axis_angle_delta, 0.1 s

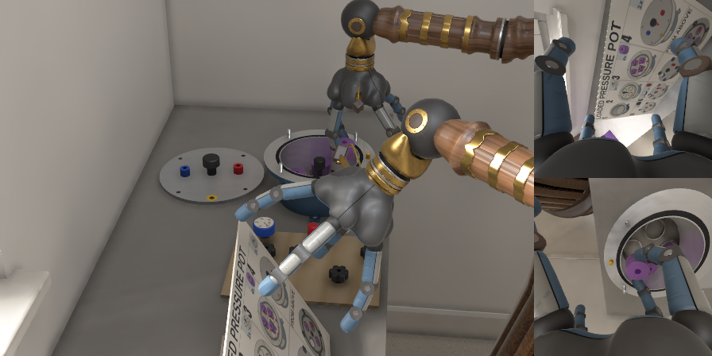R 271 -442 137, 0 0 -100, 44 -90 0, 162, tips 0 -142 158, 41 0 180, 0 40 179, -140 0 160. L 556 150 291, 64 -9 -76, -54 -76 -36, 195, tips 0 110 179, 110 0 179, 0 -110 179, -110 0 179. Base. Camera 812 1158 1078, -18 -83 -52, -98 22 -2

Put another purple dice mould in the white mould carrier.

right position: 0.0 -0.2 -2.6; rotation: -0.18 -0.96 0.23 0.1; gripper: 14.7; index: -0.6 0.5 -0.2; middle: 0.5 -0.6 -0.2; ring: 0.0 0.0 0.0
left position: 0.0 0.0 0.0; ring: 0.0 0.0 0.0
base: 0.0 0.0 0.0
